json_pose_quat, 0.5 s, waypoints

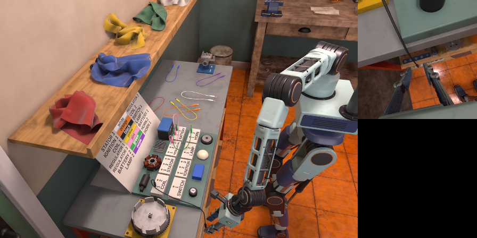R 376 506 714, 44 -2 -90, -2 -100 2, 40. Base. Camera 333 1026 1721, 21 -72 -66, -97 -25 -3
{"arm": {"position": [0.376, 0.506, 0.714], "rotation": [0.010, 0.974, -0.010, 0.227], "gripper": 0.040}, "base": [0.000, 0.000, 0.000]}

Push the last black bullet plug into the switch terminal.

{"arm": {"position": [0.381, 0.509, 0.710], "rotation": [0.005, 0.974, -0.009, 0.228]}}
